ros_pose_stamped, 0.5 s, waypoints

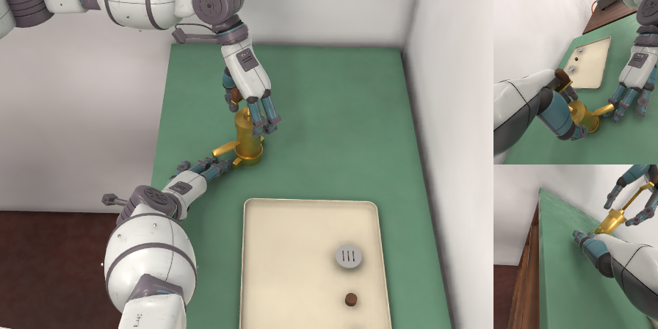R 710 -5 763, 16 12 -98, 81 56 20, 35, tips 73 128 92, 37 177 120, 6 189 126. L 869 64 928, 1 0 -100, -26 97 0, 68, tips 22 -14 153, 30 -101 155, 5 -102 155. Base. Camera 488 -814 1937, 25 58 -77, 92 -39 1
right_pose: {position: {x: 0.7097, y: -0.0055, z: 0.7627}, orientation: {x: 0.463, y: 0.881, z: 0.089, w: 0.043}}
right_gripper: {position: 0.0350}
right_thumb: {thumb_x: 0.0728, thumb_y: 0.1277, thumb_z: 0.0920}
right_index: {index_x: 0.0372, index_y: 0.1770, index_z: 0.1197}
right_middle: {middle_x: 0.0063, middle_y: 0.1893, middle_z: 0.1262}
left_pose: {position: {x: 0.8690, y: 0.0645, z: 0.9279}, orientation: {x: -0.130, y: 0.991, z: 0.000, w: 0.004}}
left_gripper: {position: 0.0675}
left_thumb: {thumb_x: 0.0216, thumb_y: -0.0139, thumb_z: 0.1530}
left_index: {index_x: 0.0301, index_y: -0.1011, index_z: 0.1546}
left_middle: {middle_x: 0.0053, middle_y: -0.1024, middle_z: 0.1546}
base: {forward: 0.0000, left: 0.0000, turn_left: 0.000}

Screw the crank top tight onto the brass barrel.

right_pose: {position: {x: 0.7077, y: -0.0057, z: 0.7587}, orientation: {x: 0.464, y: 0.882, z: 0.077, w: 0.034}}
right_gripper: {position: 0.0311}
right_thumb: {thumb_x: 0.0727, thumb_y: 0.1278, thumb_z: 0.0919}
right_index: {index_x: 0.0371, index_y: 0.1770, index_z: 0.1197}
right_middle: {middle_x: 0.0063, middle_y: 0.1818, middle_z: 0.1339}
left_pose: {position: {x: 0.8698, y: 0.0626, z: 1.0605}, orientation: {x: -0.245, y: 0.969, z: 0.000, w: 0.006}}
left_gripper: {position: 0.0749}
left_thumb: {thumb_x: 0.0216, thumb_y: -0.0110, thumb_z: 0.1530}
left_index: {index_x: 0.0301, index_y: -0.1050, index_z: 0.1546}
left_middle: {middle_x: 0.0054, middle_y: -0.1054, middle_z: 0.1546}
base: {forward: -0.0001, left: -0.0001, turn_left: 0.000}
